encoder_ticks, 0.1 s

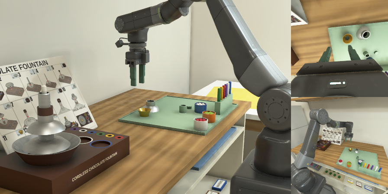R joints 14 47 56 0 78 -14, 645 -210 998, -1 1 -100, 0 -100 -1, 56. Torso joints 441. Base. Camera -85 1093 1296, 46 -86 -23, -88 -47 0
2205,2580,2687,2051,2930,1888,56,441,0,0,2048

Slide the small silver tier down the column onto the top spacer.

2261,2632,2644,2050,2915,1832,56,441,0,0,2048
